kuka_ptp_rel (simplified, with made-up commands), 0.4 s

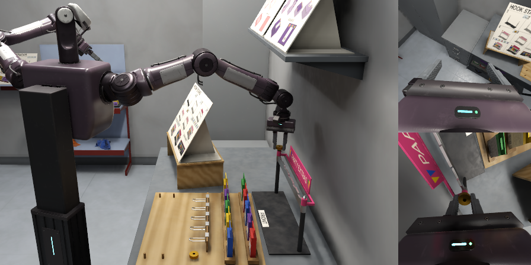R joints -51 125 -30 50 -6 61 -65, 375 -760 226, 0 0 -100, 2 100 0, 27. L joints 143 59 -122 97 -54 31 97, 587 220 510, 48 -50 -72, -72 -69 0, 110. Torso joints 851. Base. Camera -1169 -931 827, 89 30 -33, 32 -95 0

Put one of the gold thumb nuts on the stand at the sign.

R: PTP_REL {A1 -1.23, A2 -2.39, A3 9.83, A4 -3.06, A5 -18.83, A6 -0.71, A7 31.04}
R: GRIP(23.5)
